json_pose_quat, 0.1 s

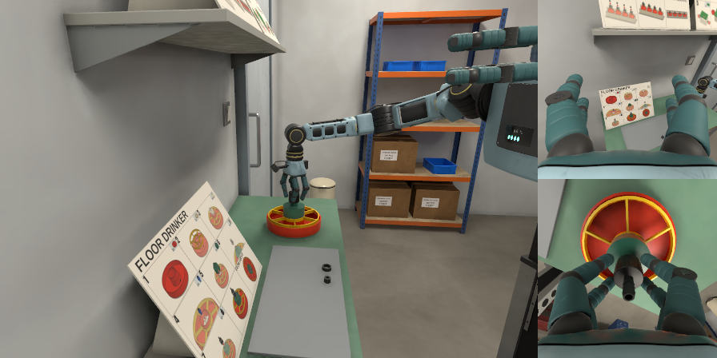R 463 -549 124, 0 0 -100, 24 -97 0, 33, tips 19 -25 131, 19 25 131, -19 25 131, -19 -25 131. L 477 150 567, 76 -65 -7, -65 -76 1, 112, tips 19 66 131, 19 -66 131, -19 -66 131, -19 66 131. Base. Camera 814 531 560, -22 -92 -31, -97 24 -1
{"right": {"position": [0.463, -0.549, 0.124], "rotation": [0.002, -0.992, -0.123, 0.000], "gripper": 0.033, "thumb": [0.019, -0.025, 0.131], "index": [0.019, 0.025, 0.131], "middle": [-0.019, 0.025, 0.131], "ring": [-0.019, -0.025, 0.131]}, "left": {"position": [0.477, 0.150, 0.567], "rotation": [0.240, 0.688, -0.249, 0.638], "gripper": 0.112, "thumb": [0.019, 0.066, 0.131], "index": [0.019, -0.066, 0.131], "middle": [-0.019, -0.066, 0.131], "ring": [-0.019, 0.066, 0.131]}, "base": [0.000, 0.000, 0.000]}

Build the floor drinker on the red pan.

{"right": {"rotation": [0.004, -0.911, -0.412, 0.002]}, "left": {"rotation": [0.239, 0.688, -0.249, 0.638]}}
